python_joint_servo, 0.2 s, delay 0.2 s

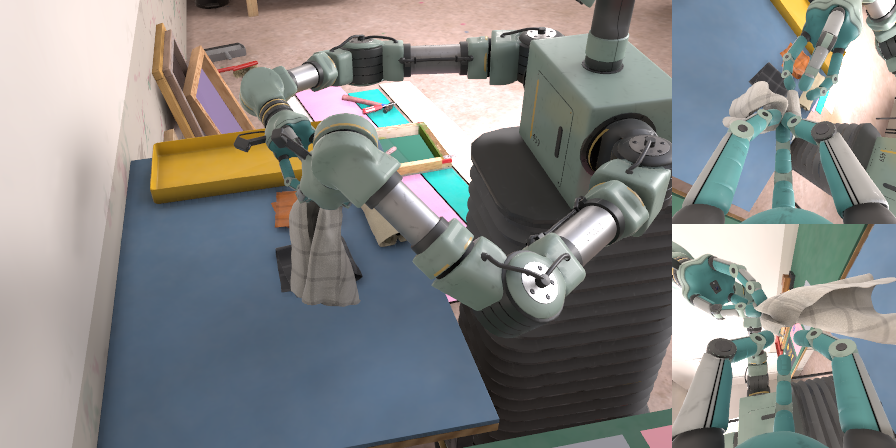R joints 88 19 -77 63 -50 82 -73, 544 80 312, -32 91 -24, -32 -35 -88, 27, tips 0 -22 147, 19 10 147, -19 11 147. L joints 89 42 -53 85 -103 111 -87, 542 161 340, 8 -69 -72, -21 -72 67, 2, tips 0 5 148, 10 -6 150, -8 -6 149. Torso joints 313. Base. Camera 609 1028 961, -8 -78 -62, -99 14 -5
right.servo_j([1.532, 0.326, -1.352, 1.106, -0.870, 1.430, -1.271])
right.gripper.move(0.027)
right.move_thumb(0.000, -0.022, 0.147)
right.move_index(0.019, 0.010, 0.147)
right.move_middle(-0.019, 0.011, 0.147)
left.servo_j([1.553, 0.741, -0.918, 1.476, -1.792, 1.937, -1.512])
left.gripper.move(0.002)
left.move_thumb(0.000, 0.005, 0.148)
left.move_index(0.010, -0.006, 0.150)
left.move_middle(-0.008, -0.006, 0.149)
torso.move(0.313)
base.move(0.000, 0.000, 0.000)

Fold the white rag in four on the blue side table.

right.servo_j([1.537, 0.297, -1.345, 1.141, -0.863, 1.362, -1.202])
right.gripper.move(0.028)
right.move_index(0.019, 0.011, 0.147)
left.servo_j([1.553, 0.741, -0.918, 1.476, -1.791, 1.937, -1.513])
left.gripper.move(0.018)
left.move_thumb(0.000, -0.014, 0.136)
left.move_index(-0.017, 0.010, 0.131)
left.move_middle(0.016, 0.009, 0.131)
